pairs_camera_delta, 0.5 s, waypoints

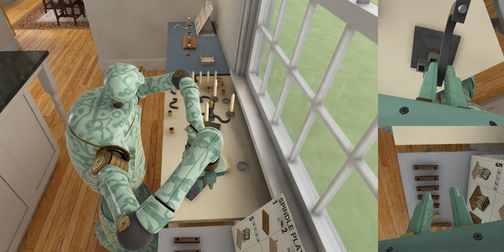R 54 199 796, 0 74 67, 97 -17 19, 26. L 26 174 1044, 0 74 68, -66 51 -56, 12. Base. Camera 1023, 0 -74 -68

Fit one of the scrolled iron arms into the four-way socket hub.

R: position x=-1 y=+0 z=+0 | L: position x=+2 y=+4 z=+12 rotation rx=-0.1 ry=+0.1 rz=-0.1 grip=-12
